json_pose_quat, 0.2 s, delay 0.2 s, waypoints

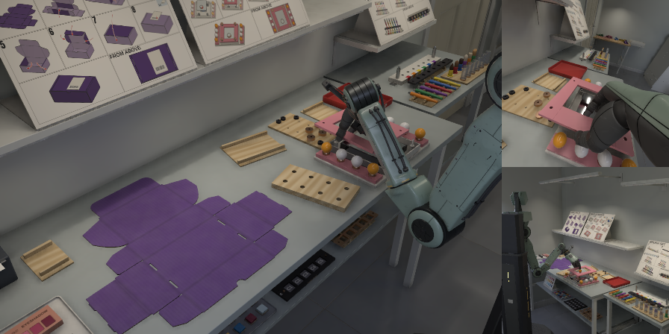R 339 -426 899, 32 -25 -91, -63 -77 -1, 19, tips 20 31 148, 20 84 150, 8 54 76, -14 51 67. Base. Camera 459 813 1623, 11 -82 -57, -99 -12 -2
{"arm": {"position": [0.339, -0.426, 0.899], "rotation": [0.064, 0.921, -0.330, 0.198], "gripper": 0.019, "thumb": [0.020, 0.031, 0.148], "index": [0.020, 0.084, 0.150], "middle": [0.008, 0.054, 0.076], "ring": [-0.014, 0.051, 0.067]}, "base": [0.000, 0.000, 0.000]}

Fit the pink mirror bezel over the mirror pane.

{"arm": {"position": [0.294, -0.425, 0.879], "rotation": [0.068, 0.925, -0.317, 0.198], "gripper": 0.004, "thumb": [0.022, 0.060, 0.139], "index": [0.025, 0.055, 0.141], "middle": [0.008, 0.053, 0.076], "ring": [-0.013, 0.051, 0.068]}}
